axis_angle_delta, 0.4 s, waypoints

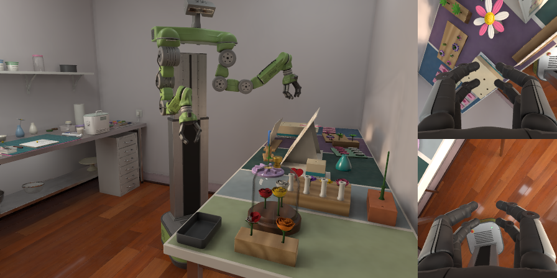R 420 -198 115, 37 0 -93, -20 -98 -8, 31, tips 18 -24 146, 18 23 147, -18 23 147, -18 -23 147. L 276 604 315, 13 27 -95, -15 -94 -29, 27, tips 18 22 147, 18 -22 146, -18 -22 147, -18 22 147. Base. Camera 1712 -724 437, -88 43 -22, 44 90 1

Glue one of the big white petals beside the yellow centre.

right position: 0.0 0.0 0.0; rotation: -0.42 0.90 -0.15 0.1; gripper: 3.2; thumb: 0.0 0.0 0.0; index: 0.0 0.1 0.0; middle: 0.0 0.1 0.0; ring: 0.0 -0.1 0.0
left position: 0.0 0.0 0.0; rotation: -0.93 0.30 -0.19 0.1; gripper: 2.8; thumb: 0.0 0.0 0.0; index: 0.0 0.0 0.0; middle: 0.0 0.0 0.0; ring: 0.0 0.0 0.0
base: -5.2 11.7 -12.7
